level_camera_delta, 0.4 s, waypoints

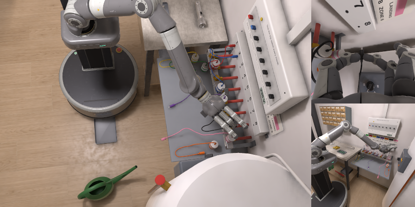R 439 1329 338, 73 28 -62, -3 -90 -44, 6, tips 0 -19 158, 30 95 176, 0 10 161, -30 95 176. Base. Camera 1597, 6 95 31, 100 -6 0

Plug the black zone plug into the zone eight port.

R543508502493495500494t500506497i500500500m500490494r500500500 B500500500
